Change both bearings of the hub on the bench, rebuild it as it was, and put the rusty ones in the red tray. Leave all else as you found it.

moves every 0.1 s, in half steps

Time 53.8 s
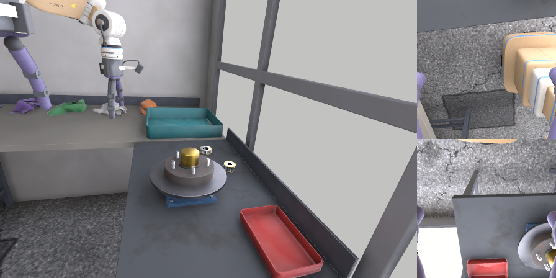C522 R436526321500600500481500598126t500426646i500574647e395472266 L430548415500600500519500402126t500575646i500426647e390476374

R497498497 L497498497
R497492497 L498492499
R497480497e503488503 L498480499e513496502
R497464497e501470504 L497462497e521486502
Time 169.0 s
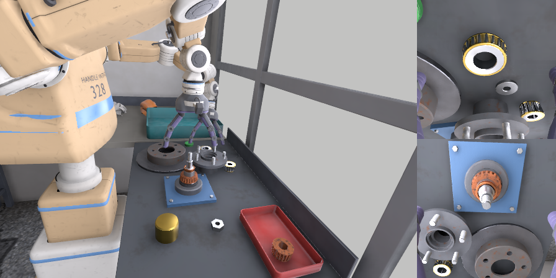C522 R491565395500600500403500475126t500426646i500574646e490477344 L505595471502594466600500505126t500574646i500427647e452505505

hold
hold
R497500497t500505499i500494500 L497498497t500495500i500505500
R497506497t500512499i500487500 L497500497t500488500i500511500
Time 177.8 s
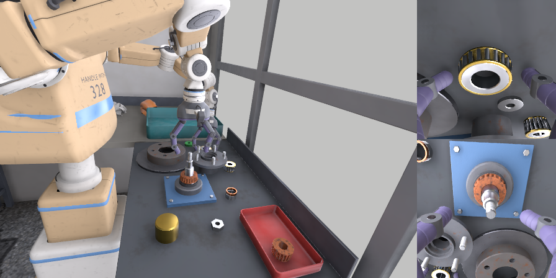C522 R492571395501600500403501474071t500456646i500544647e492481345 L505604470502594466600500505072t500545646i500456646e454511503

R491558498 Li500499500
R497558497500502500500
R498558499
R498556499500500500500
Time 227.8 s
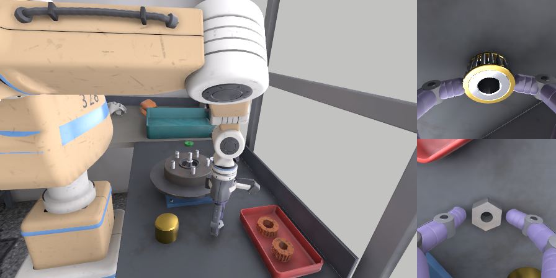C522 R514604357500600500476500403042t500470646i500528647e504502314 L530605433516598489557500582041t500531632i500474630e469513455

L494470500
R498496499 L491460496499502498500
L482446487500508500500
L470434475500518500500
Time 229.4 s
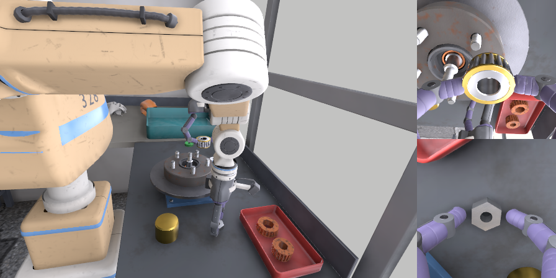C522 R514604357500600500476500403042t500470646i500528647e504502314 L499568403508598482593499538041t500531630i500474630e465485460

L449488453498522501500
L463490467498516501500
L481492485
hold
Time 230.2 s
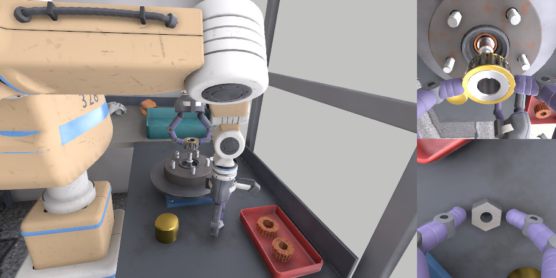C522 R514604357500600500476500403042t500470646i500528647e504502314 L492567396506598480596500526041t500531630i500474630e465484457

L494512495
L494530493t500493498i500512495
L494544495
L496548499
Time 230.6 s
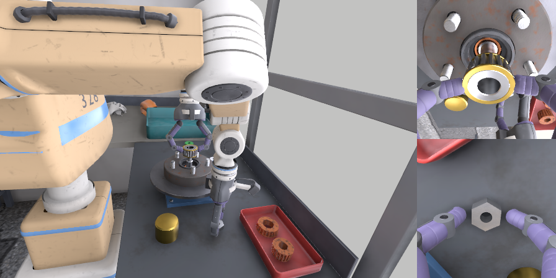C522 R514604357500600500476500403042t500470646i500528647e504502314 L491574394505598480596500526041t500531630i500474630e466488456

L496542501502500499500
L496530501
L498524499500500500500
L496520501
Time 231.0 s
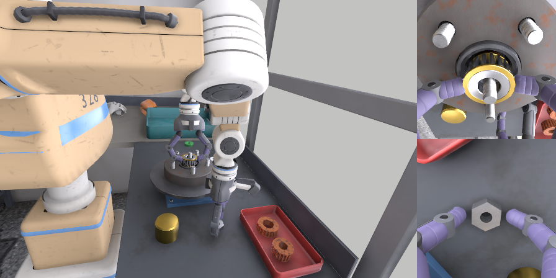C522 R514604357500600500476500403042t500470646i500528647e504502314 L491581394505598481596500526041t500531630i500474630e468493455

L496512501
hold
hold
Lt500495499i500509497
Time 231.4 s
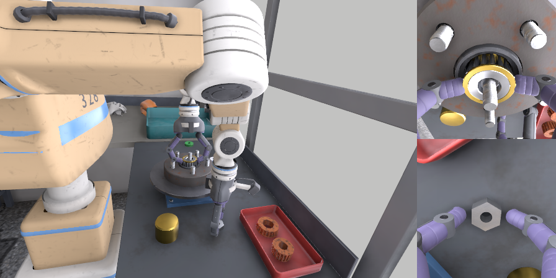C522 R514604357500600500476500403042t500470646i500528647e504502314 L491582394506598481596500526040t500531630i500474630e468494454

L496498501t500498500i500503499
Lt500501500i500499500
L496496501t500503500i500497500
L496480501t500505503i500495501
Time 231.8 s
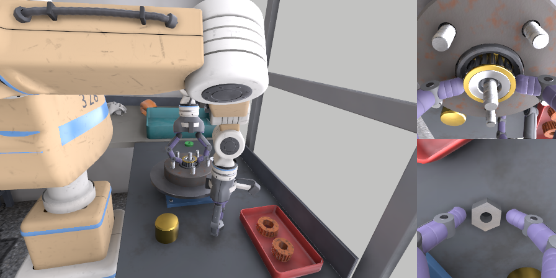C522 R514604357500600500476500403042t500470646i500528647e504502314 L491582394505598481597500526045t500534630i500472630e468494454

L499460502t500506506i500492505
L500434506t500503504e488454508
L502422514t500499500i500496503
L515438544504500501500t500497499
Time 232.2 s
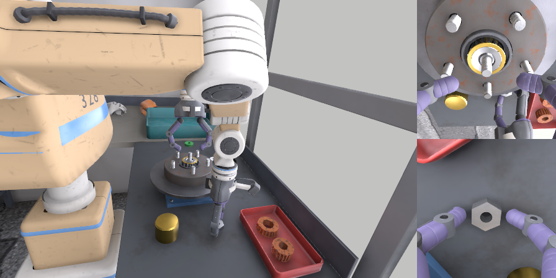C522 R514604357500600500476500403042t500470646i500528647e504502314 L492569397506598481596500526055t500536634i500465635e466486456

L528468575507498502500t500498499
L533492586507498502500
L531506585507498502500
L523510566507498502500
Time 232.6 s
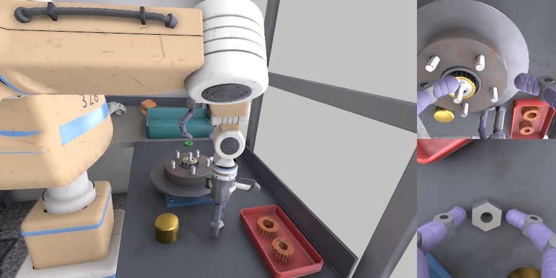C522 R514604357500600500476500403042t500470646i500528647e504502314 L499568414504599486596500528054t500535634i500465634e463483464

L517512549
L517522551506500500500
L522534560506500500500
L527550569509498502500
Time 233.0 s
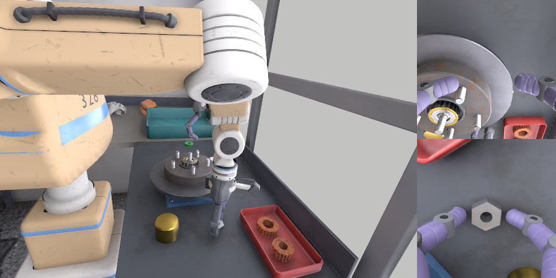C522 R514604357500600500476500403042t500470646i500528647e504502314 L503574425503599490596500528054t500535634i500465634e463486467

L528562575509496502500
L528570575509496502500
L528570575509498502500
L527566569509498502500
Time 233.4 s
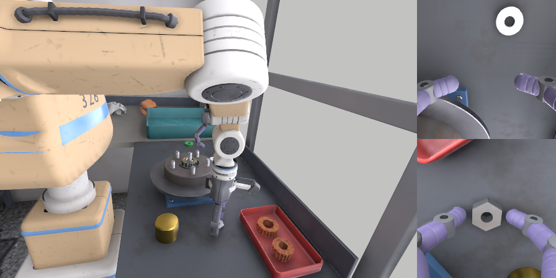C522 R514604357500600500476500403042t500470646i500528647e504502314 L510588441501600495595501530054t500535634i500465634e465494468

L523562564509498502500
L516546547508498500500
L510530535
L505514517
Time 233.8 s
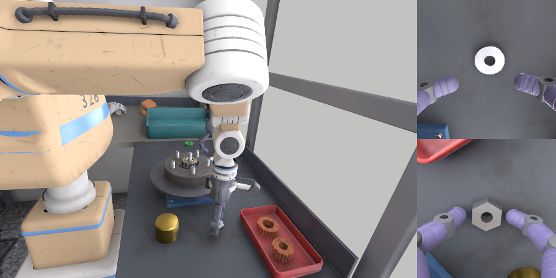C522 R514604357500600500476500403042t500470646i500528647e504502314 L513598450500600500595500531054t500535634i500465634e466502466

hold
hold
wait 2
L496500499t500498498i500503496
L498502501t500497499i500504499
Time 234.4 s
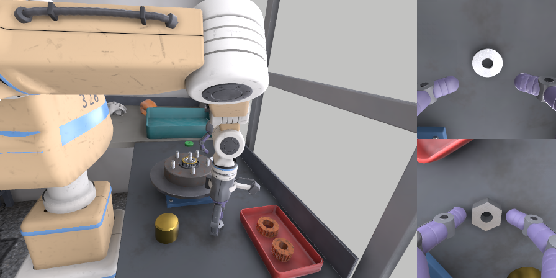C522 R514604357500600500476500403042t500470646i500528647e504502314 L514598450500600500595500531053t500535633i500466634e466502466

L498506501t500492498i500513496
L498510501t500498498i500501500
L496514501t500496500i500508497
L499514502t500503498i500495499
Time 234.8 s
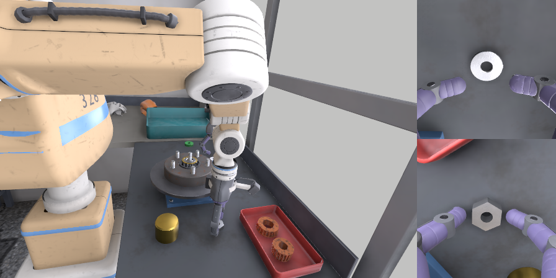C522 R514604357500600500476500403042t500470646i500528647e504502314 L514600451500600500595500531041t500530631i500473632e467504465

L498514501t500503499
L498514501t500503499i500494500
L496516501
L496514499
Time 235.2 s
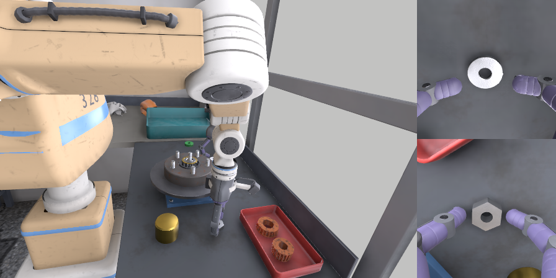C522 R514604357500600500476500403042t500470646i500528647e504502314 L514604451500600500595500531047t500532630i500469630e467507464

L496512499
L498510501
L498508501
L496504499
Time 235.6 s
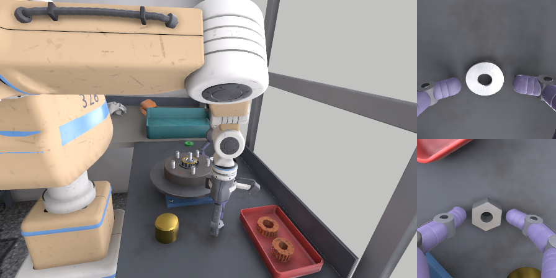C522 R514604357500600500476500403042t500470646i500528647e504502314 L514607451500600500595500531048t500533630i500468630e467509464

L496502499
hold
hold
hold
L498496499t500496500i500505500
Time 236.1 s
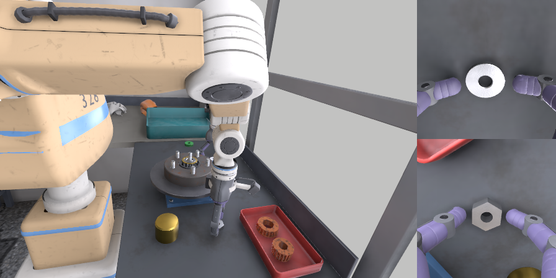C522 R514604357500600500476500403042t500470646i500528647e504502314 L514608451500600500595500531048t500533630i500468630e467510464

L497496497
L496496499i500505500
Lt500494500i500505500
L496498501t500494500i500505500
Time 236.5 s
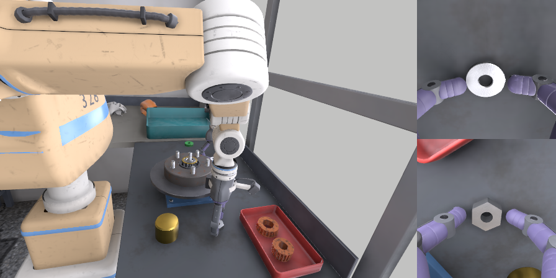C522 R514604357500600500476500403042t500470646i500528647e504502314 L514608451500600500595500531036t500527630i500474630e467509464

L496500501i500505500
L496502499t500500499i500502500
Lt500500498i500504498
Lt500499499i500505498
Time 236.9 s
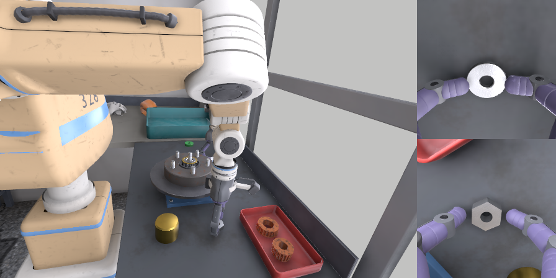C522 R514604357500600500476500403042t500470646i500528647e504502314 L514608451500600500595500531033t500525629i500476630e467510464

Lt500497499
hold
Li500504499
L496490501
L496480499
L495468497
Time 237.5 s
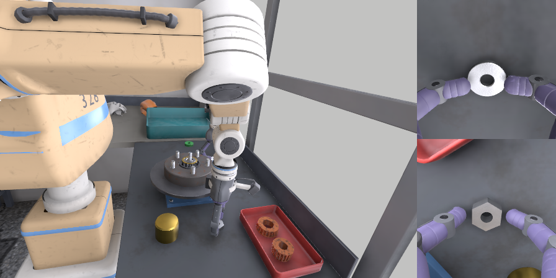C522 R514604357500600500476500403042t500470646i500528647e504502314 L514607451500600500595500531031t500525629i500477630e467509464

L493458492t500496499i500506499
L487446477i500507498
L479440456501502502500t500495499i500508498
L471434436t500494498i500509496
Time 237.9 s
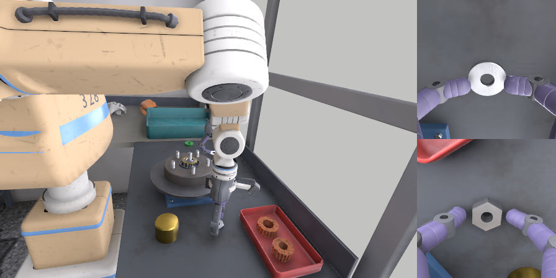C522 R514604357500600500476500403042t500470646i500528647e504502314 L512597446500600500595500531030t500525630i500478630e466501465

L467430422500502500500t500493497i500510496
L465426416500502500500t500492497i500511496
L463426415i500512495
L462428413501502502500
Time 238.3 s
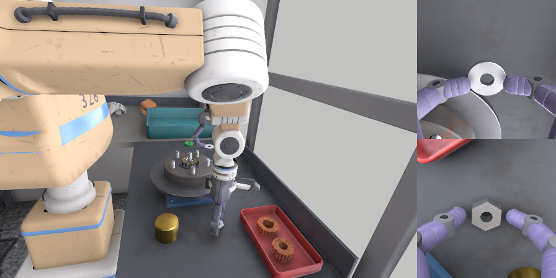C522 R514604357500600500476500403042t500470646i500528647e504502314 L506583430501600500596499529030t500524630i500477631e466492462

L460434407501504502500t500491496i500514494e499454446
L459448402e499462440
L456462398498502501500e499468432
L458476406498502501500e497474432
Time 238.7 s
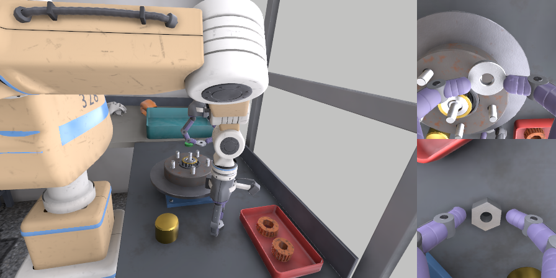C522 R514604357500600500476500403042t500470646i500528647e504502314 L498572410501600501596499527030t500524631i500478631e466484450

L463482417
L471486438499502502500
L481490458
L490494480
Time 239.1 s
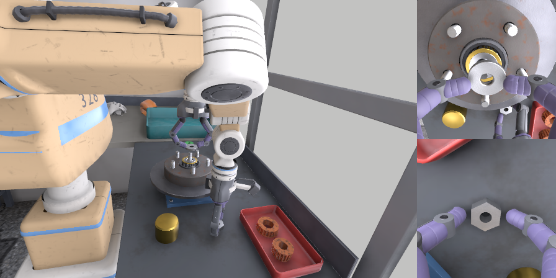C522 R514604357500600500476500403042t500470646i500528647e504502314 L492569396500600500596500526030t500524631i500478631e465481439

hold
hold
hold
hold
hold
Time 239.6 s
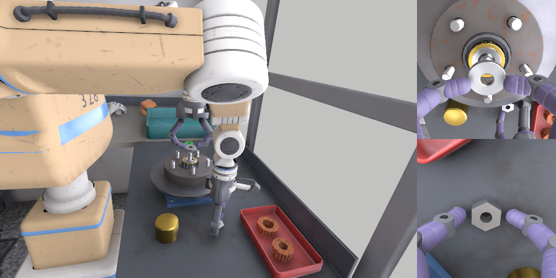C522 R514604357500600500476500403042t500470646i500528647e504502314 L492569395500600500596500526030t500524631i500478631e465481439

L499498502
hold
hold
hold
L497508503
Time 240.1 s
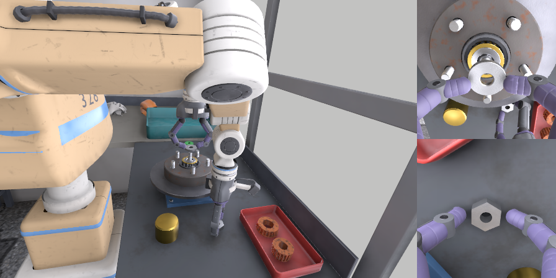C522 R514604357500600500476500403042t500470646i500528647e504502314 L492569395500600500596500526030t500524631i500478631e465481439

L494520502
L494526502
L496526501
L499522502
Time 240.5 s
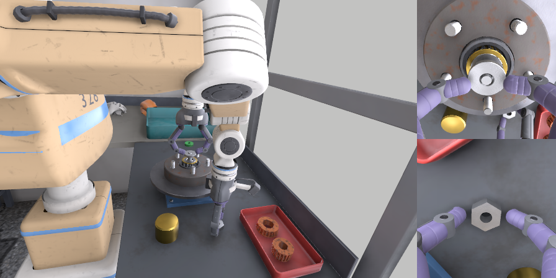C522 R514604357500600500476500403042t500470646i500528647e504502314 L492575395499600500596500526030t500524631i500478631e466484439

L498520501499500498500
L496518501
L496516501
hold
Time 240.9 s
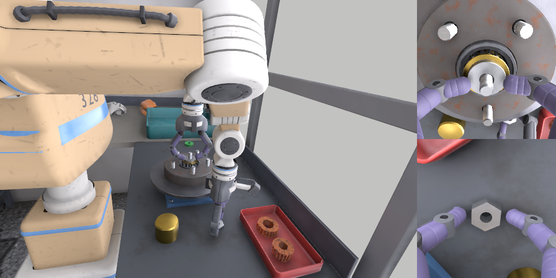C522 R514604357500600500476500403042t500470646i500528647e504502314 L492579395500600500596500526030t500524631i500477631e467487439

hold
L497500503
hold
Rt500505500i500495500 Lt500494497i500511495
Lt500498499i500504499
Ri500495500 L498498501t500501500i500499500
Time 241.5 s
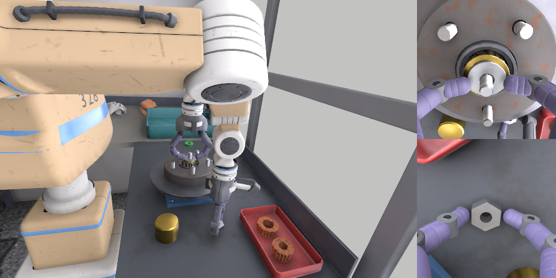C522 R514604357500600500476500403035t500474646i500526647e504502314 L492579395500600500596500526030t500524631i500478631e467487439

Rt500505500i500495500 Lt500503500i500497500
Ri500495500 L496494501t500506500i500494500
Rt500504500i500495500 L497478503t500509501i500488501
Rt500501500i500498499 L497458505t500506500i500492500
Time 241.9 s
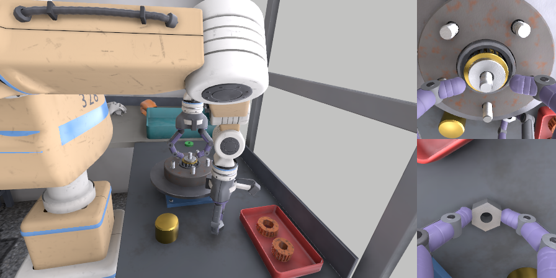C522 R514604357500600500476500403027t500478646i500522647e504502314 L492576395500600500596500526045t500531631i500470631e467487439

Rt500512496i500481493 L494442523i500495500
Rt500523490i500466483 L493436546
Rt500531484i500457474 L491458578
L489488597
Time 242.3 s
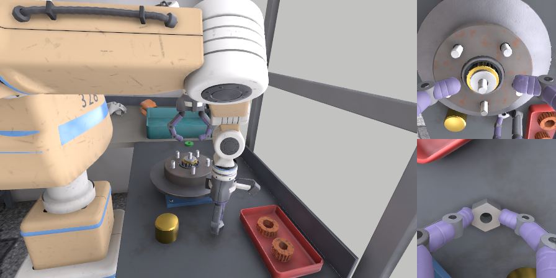C522 R514604357500600500476500403023t500480645i500519646e504502314 L491567406501600500596499526049t500533631i500467631e464479448

R498492501t500531484i500457474 L489506591501498502500
R498484501t500530485 L491510569e489500553
R498470499 L491516563
R496460499 L491520567
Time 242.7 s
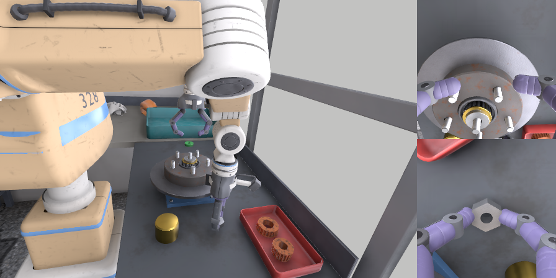C522 R514600357500600500476500403023t500480645i500520646e504500313 L489570422500600500596500527049t500533631i500467631e462479463

R497454505500490500500 L491528584502498499500
R494454508500478500500 L489538599
R493452510500466500500 L488544608500498500500
R489452514500458500500e490458515 L488544608500498500500
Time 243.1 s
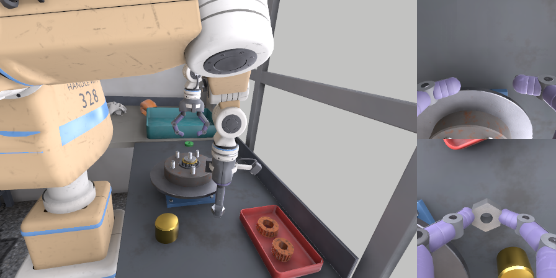C522 R513591359500600500493500400023t500480645i500520646e503493313 L488578442500600500596500528049t500533631i500467631e457484478

R486450517498456501500e489460520 L488544610
R483450522498454501500e488462522 L488544610501498498500
R479450529501446502500e486464525 L488544608
R476448538501434502500 L489542605502498499500
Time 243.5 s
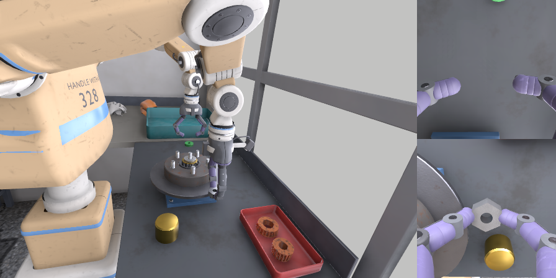C522 R510581364500600500530500405023t500480645i500519646e500485317 L486588465500600500596500529049t500533631i500467631e449490492

R466440554500416500500 L490542603
R457438567500406500500 L492536594500498500500e468538539
R450444577500398500500 L493528575
R448458580500400500500 L492518550
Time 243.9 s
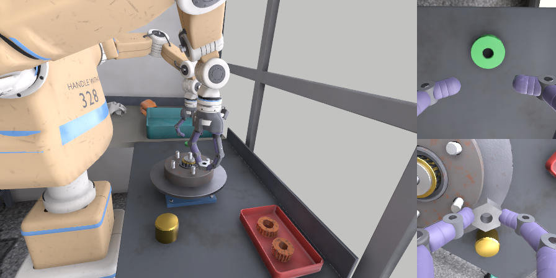C522 R501570379500600499583500444023t500480645i500519646e494475328 L484596483500600499595501530049t500533631i500467631e442497501

R446470580501404502500 L496508522
R451478575501414502500 L499500504
R461484559502432501500
R474488539502454499500
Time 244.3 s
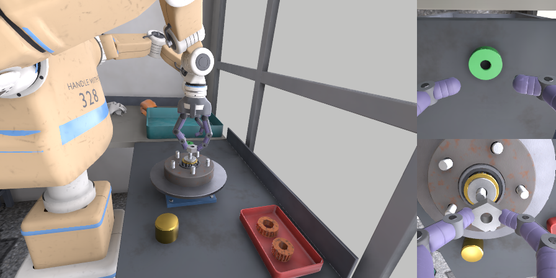C522 R492566394500600500600500497023t500480645i500519646e485471342 L484597485500600499595500530049t500533631i500467631e441498501

R487492518502474499500
R495496504
hold
hold
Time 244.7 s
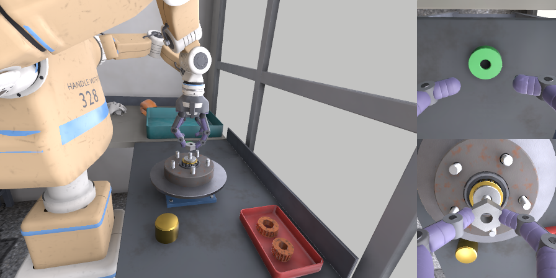C522 R492566395500600500600500505023t500480645i500519646e483471344 L484596485500600500595500530049t500533631i500467631e441498501

hold
hold
L497496497
R499498496 L498496494
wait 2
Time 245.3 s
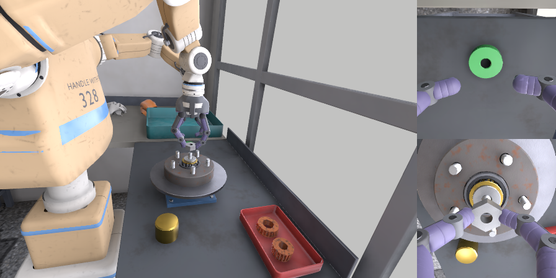C522 R492566395500600500600500504023t500480645i500519646e483471344 L484596484500600500595500530049t500533631i500467631e441498501

hold
R497508497 L498510499
R498518499 L498524499
R498522499 L498536499
